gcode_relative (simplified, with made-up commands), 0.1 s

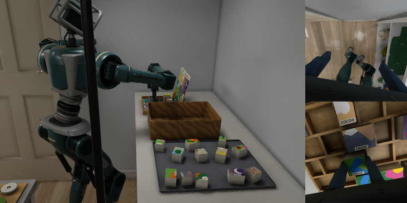R 499 -181 56, 0 0 -100, -77 -64 0, 41. L 379 263 191, 0 0 -100, 42 -91 0, 110. Base. Camera -786 -1079 630, 76 54 -35, 58 -81 1

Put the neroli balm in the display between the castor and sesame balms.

T1 G91 G1 X0.5 Y-0.3 Z-1.6 A0.0 B0.0 C0.0 S38.8
